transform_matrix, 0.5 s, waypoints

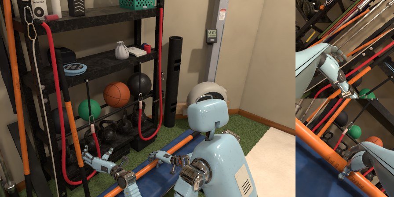R 590 -31 490, 28 1 -96, 96 9 28, 31, tips 17 68 127, 24 116 129, 6 115 128, -11 115 123, -27 111 106. L 658 361 809, 69 -72 0, -72 -69 -5, 108, tips 16 -23 127, 25 -155 128, 7 -156 127, -12 -156 123, -28 -156 103. Camera -199 936 1660, 59 -65 -47, -73 -68 3
right matrix: -0.086 0.957 0.276 0.590 0.996 0.086 0.013 -0.031 -0.011 0.276 -0.961 0.490; gripper: 0.031; thumb: 0.017 0.068 0.127; index: 0.024 0.116 0.129; middle: 0.006 0.115 0.128; ring: -0.011 0.115 0.123; little: -0.027 0.111 0.106
left matrix: -0.035 -0.722 0.691 0.658 -0.033 -0.690 -0.723 0.361 0.999 -0.049 0.000 0.809; gripper: 0.108; thumb: 0.016 -0.023 0.127; index: 0.025 -0.155 0.128; middle: 0.007 -0.156 0.127; ring: -0.012 -0.156 0.123; little: -0.028 -0.156 0.103

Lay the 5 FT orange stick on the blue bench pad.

right matrix: -0.087 0.964 0.252 0.570 0.996 0.087 0.010 -0.032 -0.012 0.252 -0.968 0.472; gripper: 0.016; thumb: 0.017 0.087 0.123; index: 0.024 0.097 0.124; middle: 0.006 0.103 0.124; ring: -0.011 0.111 0.122; little: -0.027 0.110 0.106
left matrix: -0.036 -0.722 0.691 0.658 -0.033 -0.690 -0.723 0.361 0.999 -0.049 0.001 0.810; gripper: 0.107; thumb: 0.016 -0.023 0.126; index: 0.025 -0.154 0.128; ring: -0.011 -0.156 0.122
